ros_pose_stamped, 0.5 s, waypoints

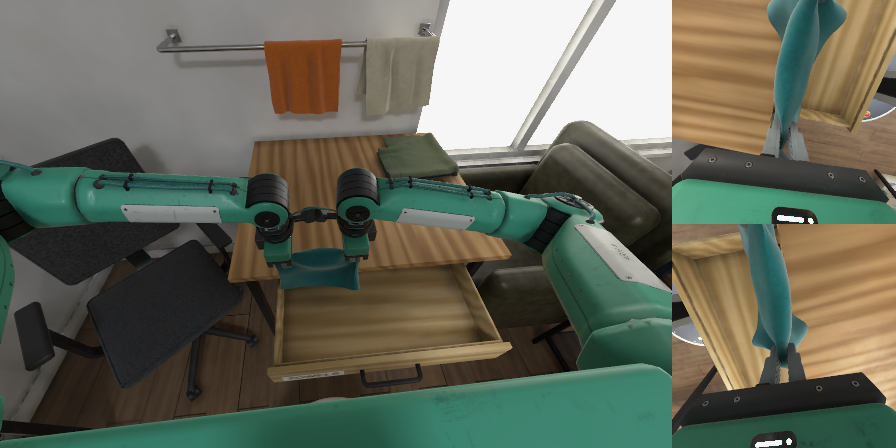R 480 -79 930, 10 -1 -99, 99 -1 10, 11. L 480 73 929, 9 0 -100, -100 1 -9, 11. Base. Head -6 49. Camera 134 -8 1442, 65 -7 -75, -10 -99 0
right_pose: {position: {x: 0.4800, y: -0.0794, z: 0.9301}, orientation: {x: 0.709, y: 0.704, z: 0.032, w: 0.040}}
right_gripper: {position: 0.0109}
left_pose: {position: {x: 0.4802, y: 0.0731, z: 0.9285}, orientation: {x: -0.701, y: 0.711, z: -0.033, w: 0.030}}
left_gripper: {position: 0.0112}
base: {forward: 0.0000, left: 0.0000, turn_left: 0.000}
head: {pan: -0.101, tilt: 0.850}

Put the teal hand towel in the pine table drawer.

right_pose: {position: {x: 0.4387, y: -0.0781, z: 0.8965}, orientation: {x: 0.675, y: 0.668, z: 0.222, w: 0.219}}
right_gripper: {position: 0.0060}
left_pose: {position: {x: 0.4357, y: 0.0734, z: 0.8938}, orientation: {x: -0.670, y: 0.676, z: -0.218, w: 0.215}}
left_gripper: {position: 0.0062}
base: {forward: -0.0001, left: 0.0000, turn_left: 0.000}
